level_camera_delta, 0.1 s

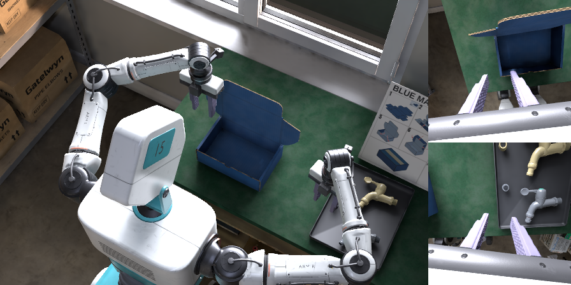R 284 1676 812, -1 100 0, 75 1 -66, 50. L -87 1565 1093, 0 100 -1, 86 0 -51, 50. Base. Camera 2549, -3 85 53, 100 3 0

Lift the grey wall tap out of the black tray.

R528519473499504499500 L500500500 B500500500
